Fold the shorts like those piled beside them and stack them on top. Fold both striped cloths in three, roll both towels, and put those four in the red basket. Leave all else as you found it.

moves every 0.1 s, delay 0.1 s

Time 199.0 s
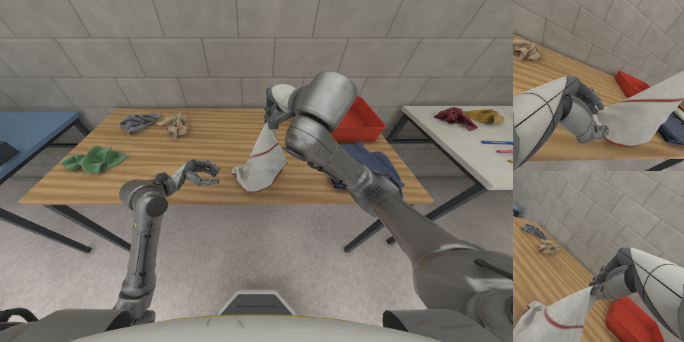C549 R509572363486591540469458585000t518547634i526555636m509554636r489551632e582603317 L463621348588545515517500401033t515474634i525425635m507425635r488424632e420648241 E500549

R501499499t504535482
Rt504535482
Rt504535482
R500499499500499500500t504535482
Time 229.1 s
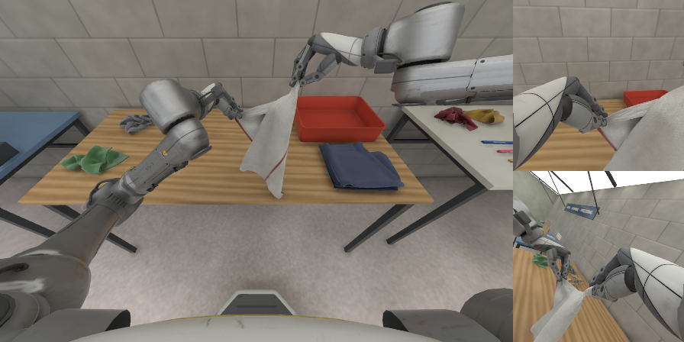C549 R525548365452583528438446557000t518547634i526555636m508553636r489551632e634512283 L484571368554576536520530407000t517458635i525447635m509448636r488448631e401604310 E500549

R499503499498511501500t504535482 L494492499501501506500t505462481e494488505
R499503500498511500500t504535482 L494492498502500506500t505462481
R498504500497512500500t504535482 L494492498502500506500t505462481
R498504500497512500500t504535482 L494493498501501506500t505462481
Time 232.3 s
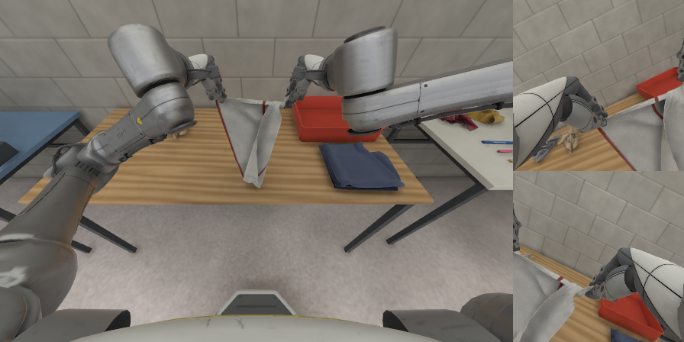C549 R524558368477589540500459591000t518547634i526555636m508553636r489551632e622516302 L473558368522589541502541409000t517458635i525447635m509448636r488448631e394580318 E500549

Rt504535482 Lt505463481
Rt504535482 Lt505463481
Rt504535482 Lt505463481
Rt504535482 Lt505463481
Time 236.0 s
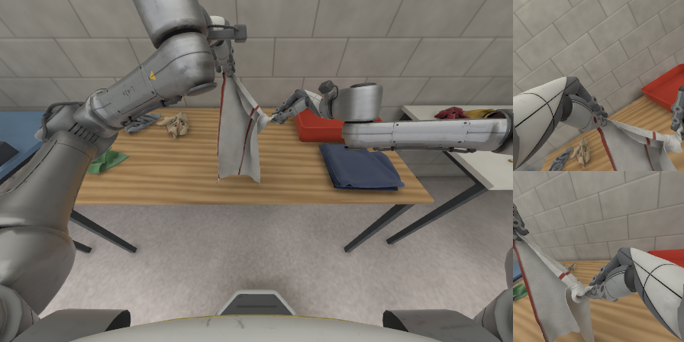C549 R515578373423563506498488599000t518547634i526555636m508553636r489551632e632545300 L481542373509589545495545411000t517457635i525447635m509448636r488448631e402559327 E500549

R489511503495496513500t504535482 L510491501501500503500t505463481
R489509503495497513500t504535482 L511492501502500503500t505463481
R488510503494497513500t504535482 L511493502502500502500t505463481e507487503
R489509503494497512500t504535482 L510494502501500502500t505463481
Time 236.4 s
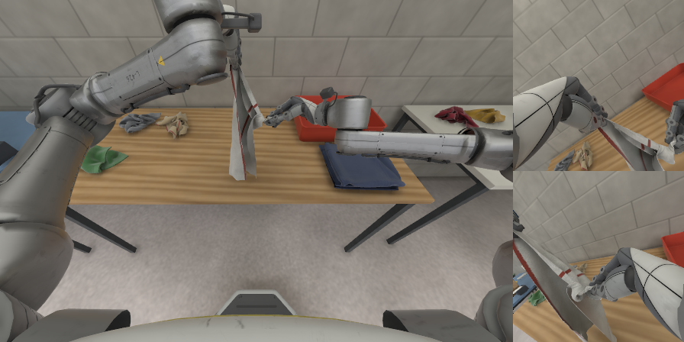C549 R511581375412548497494496600000t518547634i526555636m508553636r489551632e630556302 L486538374505589546494546411000t517457635i525447635m509448636r488448631e405551329 E500549

R493505501497498507500t504535482 Lt505463481
Rt504534482 Lt505463481
Rt504534482 Lt505463481
Rt504535482 Lt505463481
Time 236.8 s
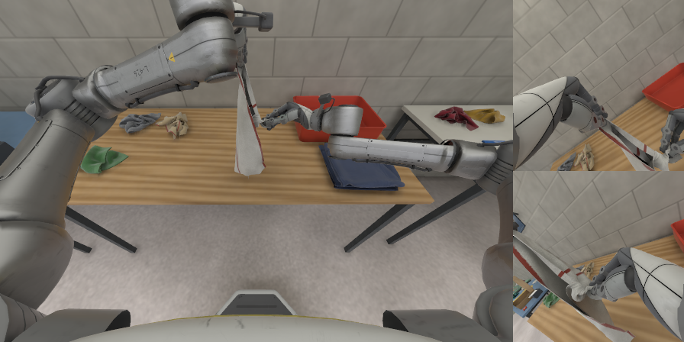C549 R508584375408538492491500600000t518547634i526555636m508553636r489551632e628564303 L488538375504589546493547412000t517457635i525447635m509448636r488448631e407548329 E500549

Rt504535482 Lt505463481
Rt504535482 Lt505463481
Rt504534482 Lt505463481
Rt504534482 Lt505463481
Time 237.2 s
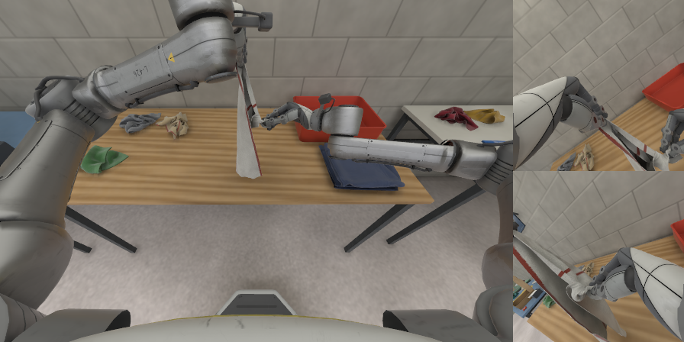C549 R508584375408538492491500600000t518547634i526555636m508553636r489551632e629564303 L488538375504588546493547412000t517457635i525447635m509448636r488448631e407548329 E500549

Rt504535482 Lt505463481
Rt504535482 Lt505463481
Rt504535482 Lt505463481
Rt504534482 Lt505463481
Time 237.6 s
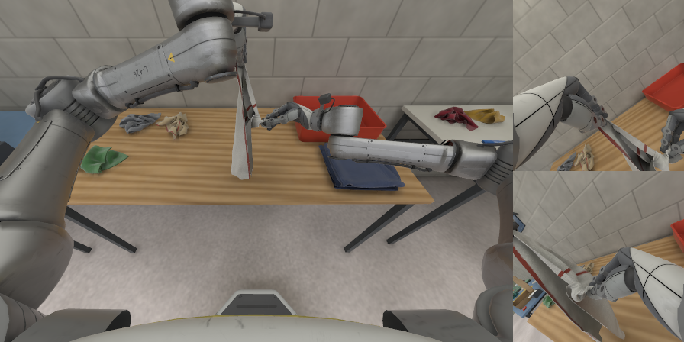C549 R508584375408538492491500600000t518547634i526555636m508553636r489551632e629564303 L488538375504588546493547412000t517457635i525447635m509448636r488448631e407548329 E500549

Rt504534482 Lt505463481
Rt504535482 Lt505463481
Rt504535482 Lt505463481
Rt504535482 Lt505463481
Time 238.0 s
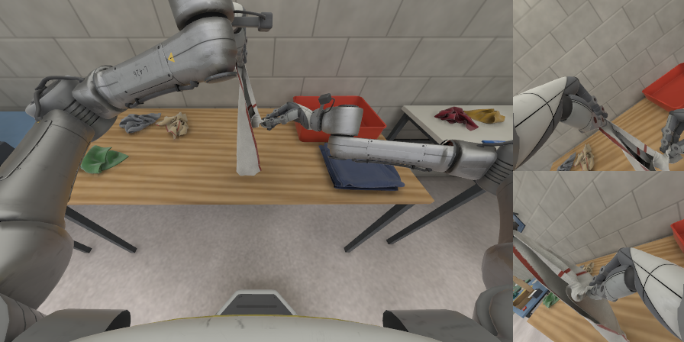C549 R508584375408538492491500600000t518547634i526555636m508553636r489551632e629564303 L488538375504588546493547412000t517457635i525447635m509448636r488448631e407548329 E500549

Rt504534482 Lt505463481
Rt504534482 Lt505463481
R499500499500500501500t504533482i494479490r500501500 Lt505463481
Rt502520490i497490496m498497496r500507501 Lt505463481
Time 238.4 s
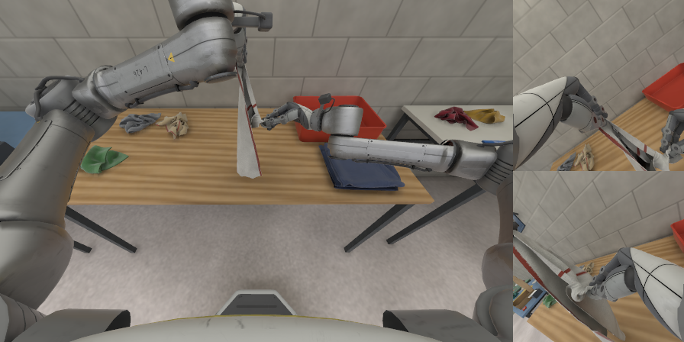C549 R508584375408538492491500600000t518547634i526555636m508553636r489551632e629564303 L488538375504588546493547412000t517457635i525447635m509448636r488448631e407548329 E500549

Rt498495499i499507500m499511500r500519502 Lt505463481
Rt497481500i499514499m499519500r500522501 Lt505463481
Rt496477501i499518500m499517500r500513499 Lt505463481
Rt497481500i499515499m499514499r500508498 Lt505463481
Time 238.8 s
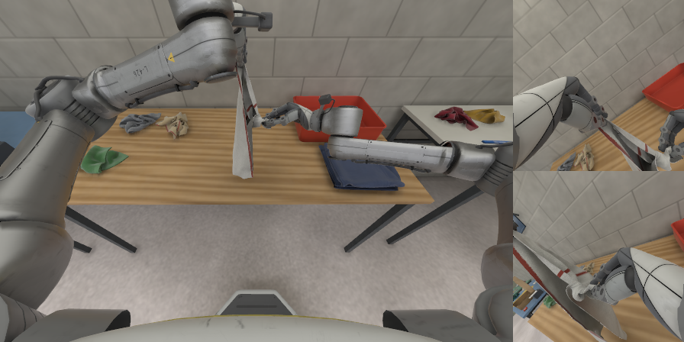C549 R508584376408537492492500600003t517542633i525561636m507563636r489568633e628565303 L488538375504588546493547412000t517457635i525447635m509448636r488448631e407548329 E500549

Ri500507500m499506500 Lt505463481
Rt500499500 Lt505463481
Lt505463481
Lt505463481
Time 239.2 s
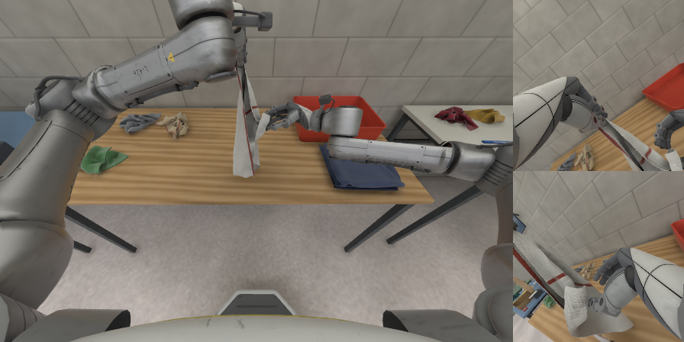C549 R508584376407537492492500600035t514524634i525575636m506576636r489575631e628565303 L488538375504588546493547412000t517457635i525447635m509448636r488448631e407548329 E500549

Rt500501500 Lt505463481
Rt500501500 Lt505463481
Lt505463481
Lt505463481
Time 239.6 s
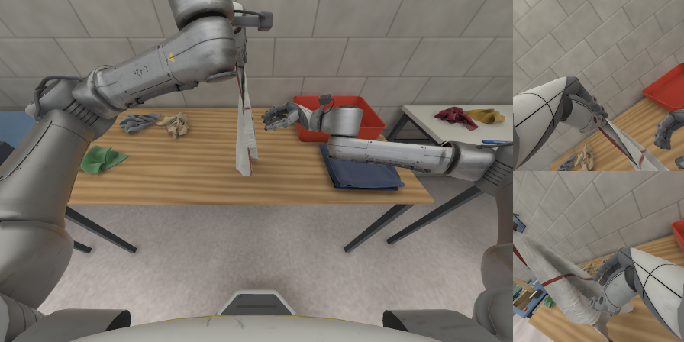C549 R508584376407537492491500600033t515526634i525575636m506575636r489576631e628565303 L488538375504588546493547412000t517457635i525447635m509448636r488448631e407548329 E500549

R500498499 Lt505463481
R504497499 Lt505463481
R508495499 Lt505463481
R511494500 Lt505463481
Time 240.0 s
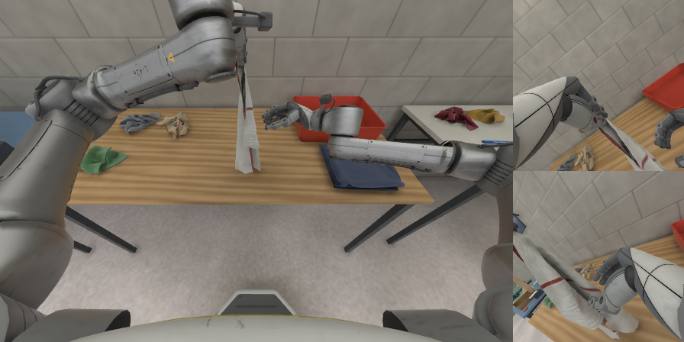C549 R509584376407537492491500600032t515526634i525575636m506575636r489576631e629564302 L488538375504588546493547412000t517457635i525447635m509448636r488448631e407548329 E500549

R511494500 Lt505463481
R510495500 Lt505463481
R510495500 L499499499t505463481
R510495500 Lt505463481
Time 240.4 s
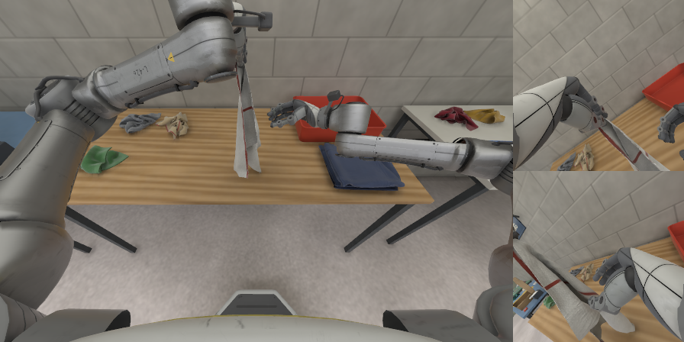C549 R513582376407537492492500600032t515526634i525575636m506575636r489576631e631561300 L488538375504588546493547412000t517457635i525447635m509448636r488448631e407548329 E500549

R510495499 Lt505463481
R511495499 Lt505463481
R509495499 Lt505463481
R505496500 Lt505463481
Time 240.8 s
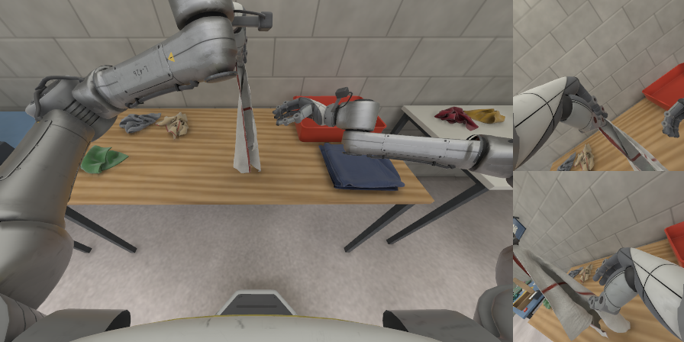C549 R518580376407537492491500600032t515526634i525575636m506575636r489576631e634557297 L488538375504588546493547412000t517457635i525447635m509448636r488448631e407548329 E500549

R501498499 Lt505463481
R499499499 Lt505463481
Lt505463481
Lt505463481
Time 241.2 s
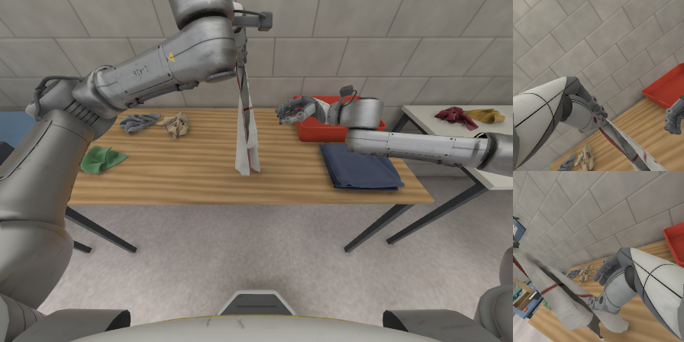C549 R520579377407537492492500600032t515526634i525575636m506575636r489576631e634555297 L488538375504588546493547412000t517457635i525447635m509448636r488448631e407548329 E500549

Lt505463481
R498499498 Lt505463481
R497498498 Lt505463481
Lt505463481
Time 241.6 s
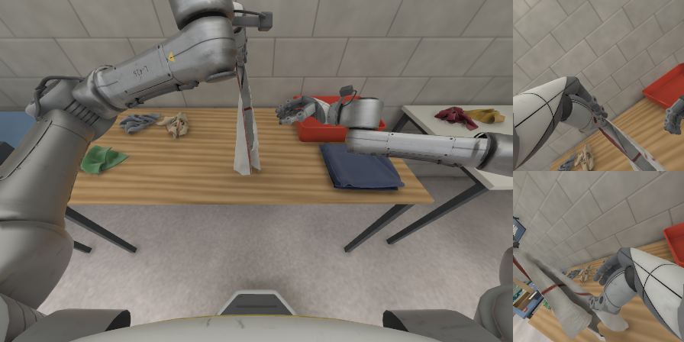C549 R520579377407537492491500600032t515526634i525575636m506575636r489576631e634555297 L488538375504588546493547412000t517457635i525447635m509448636r488448631e407548329 E500549

Lt505463481
Lt505463481
Lt505463481
Lt505463481
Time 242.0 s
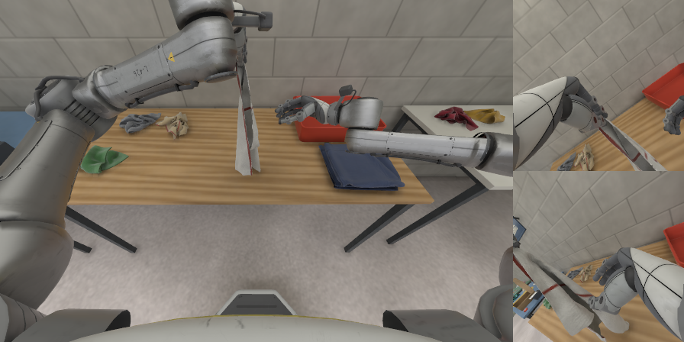C549 R519579376407537492491500600032t515526634i525575636m506575636r489576631e634555297 L488538375504588546493547412000t517457635i525447635m509448636r488448631e407548329 E500549

Lt505463481
Lt505463481
Lt505463481
Lt505463481
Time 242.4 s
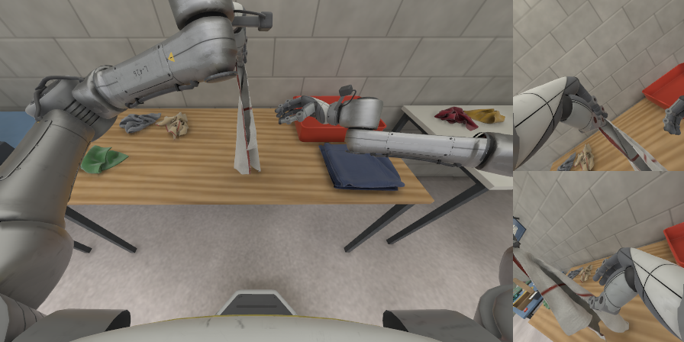C549 R519579376407537492491500600032t515526634i525575636m506575636r489576631e634555297 L488538375504588546493547412000t517457635i525447635m509448636r488448631e407548329 E500549

Lt505463481
Lt505463481
Lt505463481
Lt505463481
Lt505463481
Lt505463481
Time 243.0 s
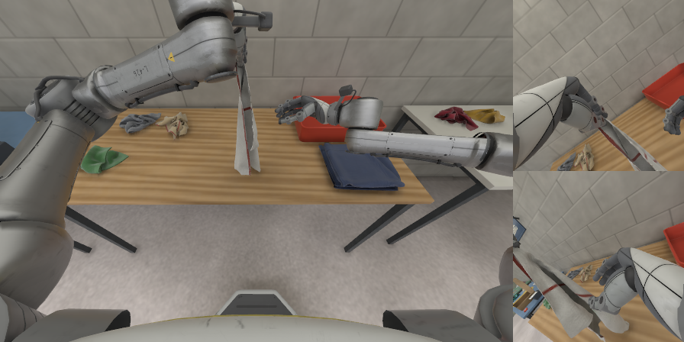C549 R519579376407537492491500600032t515526634i525575636m506575636r489576631e634555297 L488538375504588546493547412000t517457635i525447635m509448636r488448631e407548329 E500549

Lt505463481
Lt505463481
Lt505463481
Lt505463481
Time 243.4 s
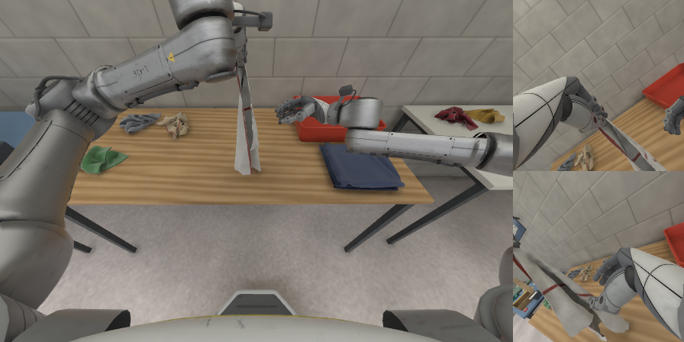C549 R519579376407537492491500600032t515526634i525575636m506575636r489576631e634555297 L488538375504588546493547412000t517457635i525447635m509448636r488448631e407548329 E500549

Lt505463481
Lt505463481
Lt505463481
Lt505463481
Lt505463481
R499500498500501500500t500501500i500499500m500499500r500498500 L499499499500498500500t505463481e500496500
R499501496500505500500t500506499i500496499m500498499 L498499500500494499500t505463481e499489500
R499502493500508500500t500501500i500499500m500499500 L497498501501490498500t505463481e501480499
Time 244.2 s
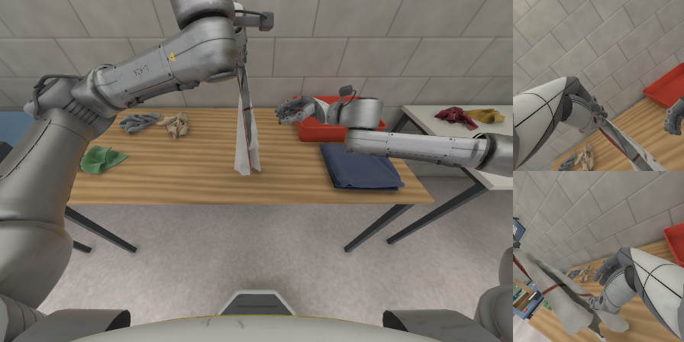C549 R519579376407537493493500600031t515527634i525574636m506575636r489575631e634556297 L488538375503589546495546412000t517457635i525447635m509448636r488448631e407547329 E500549

R500502493500509500500t500504499i500497499m500498499 L496498502501488498500t505463481e503478499
R500503493500509500500t500498500i500501500m500499500 L496499502500488498500t505463481e505478499
R500502493500509500500 L496499502500488498500t505463481e506478499
R499502493500510501500 L496499502500488499500t505463481e507477499
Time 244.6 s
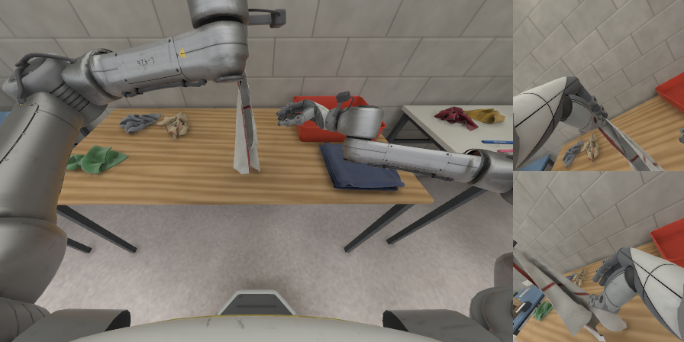C549 R520581375407537505506500600027t515530633i525572635m506573635r489574631e635565294 L487538377498588547511547412000t517457635i525447635m509448636r488448631e407539329 E500549

R499502493501510501500 L496499502500488499500t505463481e508478499
R499502493501509501500 L496499502500488498500t505463481m497511494e509480499
R499502493500509500500 L496499502500488498500t505463481e509482499
R499501494500509500500 L496499502500488498500t505463481e510479498
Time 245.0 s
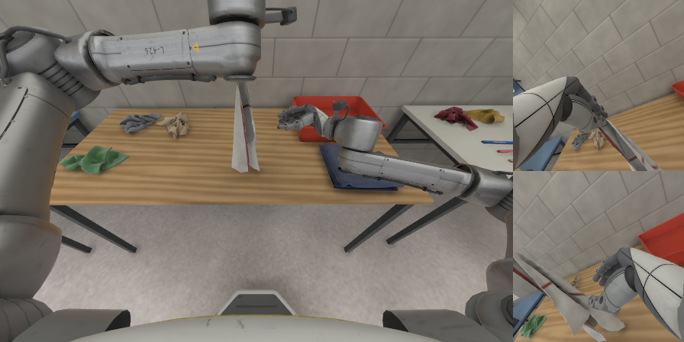C549 R520582373409536518519500598029t515528634i525573635m506573635r489574631e635575292 L485538378492588546527547416000t517457635i525447635m506449636r488448631e410530328 E500549

R499502494500509500500 L496499502500488498500t505463481e509472495
R499502493500509501500 L496498502500488498500t505463481e509468493
R499502493500509501500 L496498502500488498500t505463481e511470493
R497502494500509500500 L497498502500488498500t505463481e513472493
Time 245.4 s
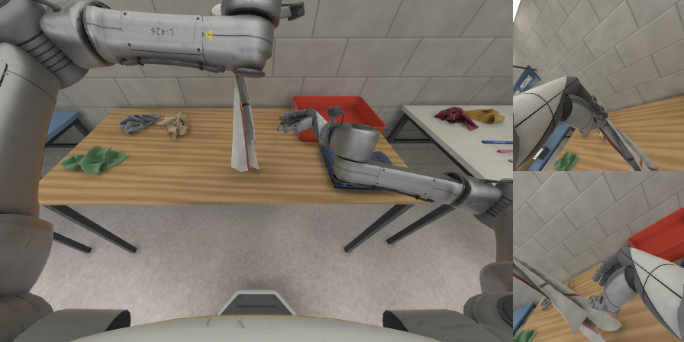C549 R520583371412536530532500595029t515528634i525573635m506573635r489574631e633581292 L484538380486589544542546422000t517457635i525447635m504449635r488448631e414519326 E500549

R493502496501509500500 L497499502501487498500t505463481e515473493
R491503497500509500500 L496499503501487498500t505463481e516474493
R490503497500509500500 L496499503501487498500t505463481e517476493
R489503497500509500500 L496498502501487499500t505463481e518478493
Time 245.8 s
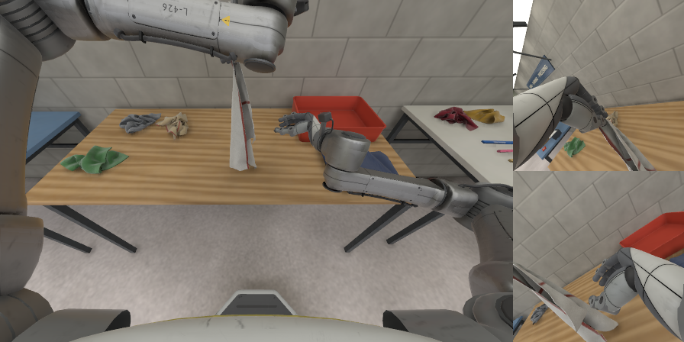C549 R518584370416536541544500590029t515528634i525573635m506573635r489574631e628587294 L483538381481589542557545431000t517457635i525447635m504450635r488449631e419508323 E500549

R489503497501509500500 L496498501501487499500t505463481e519481493
R490503498501509500500e475524510 L496498502501487498500t505463481e519482494
R490503498500509500500e473527509 L496499502501487498500t505463481e520485494
R490503498500509500500e471526508 L496498502501487498500t505463481e521486495
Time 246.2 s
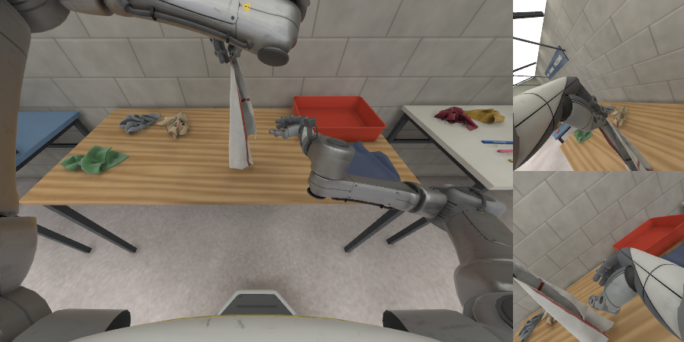C549 R515586370422535552555500583029t515528634i525573635m506573635r489574631e620595299 L481538383475589539570544444000t517457635i525447635m504450635r488449631e426499320 E500549

R490503497500509500500e471524508 L496499502501487498500t505463481e521489495
R490502498500509500500e470523507 L497498502501487498500t505463481e522490496
R490503498501509500500e469522506 L496499503501487499500t505463481e522492496
R490503498501510501500e469519506 L496498503501487499500t505463481e522493497
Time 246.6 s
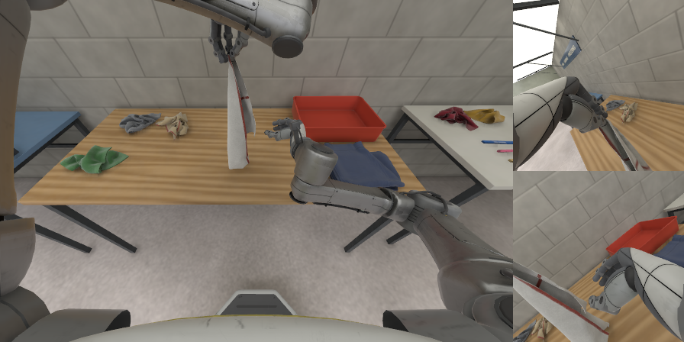C549 R512587370429535561566500575029t515528634i525573635m506573635r489574631e608605302 L480538384470589535580543459000t517457635i525447635m504450635r488449631e435493318 E500549

R490503497500510501500e471515506 L496499502501487498500t505463481e522495497
R491502497500507500500 L497499501501489498500t505463481e518496498
L498499500t505463481
R498499499500501500500 Lt505463481
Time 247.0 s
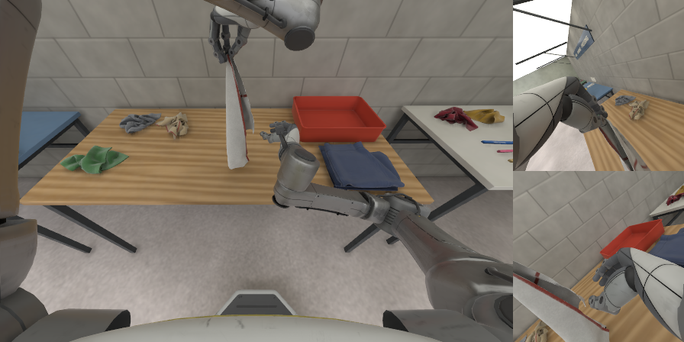C549 R509589370437534569574500567029t515528634i525573635m506573635r489574631e597612304 L479538385467589530587541473000t517457635i525447635m504450635r488449631e443490316 E500549

Lt505463481
R499499499 Lt505463481
Lt505463481
Lt505463481
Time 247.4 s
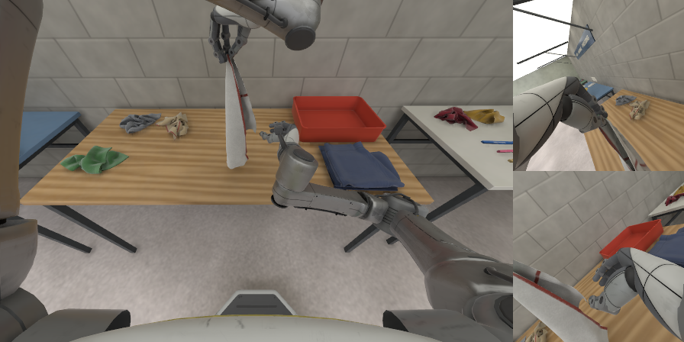C549 R509589370437534570574500567029t515528634i525573635m506573635r489574631e596612304 L479538385467589531587542473000t517457635i525447635m504450635r488449631e443490316 E500549

Lt505463481
Lt505463481
Lt505463481
Lt505463481
Lt505463481
Lt505463481
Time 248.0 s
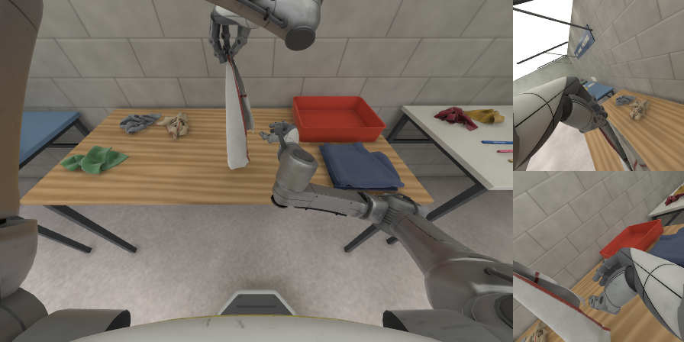C549 R509589370437534570574500567029t515528634i525573635m506573635r489574631e596612304 L479538385467589531587542473000t517457635i525447635m504450635r488449631e443490316 E500549

Lt505463481
Lt505463481
Lt505463481
Lt505463481
Lt505463481
Lt505463481
R497500501 Lt505463481
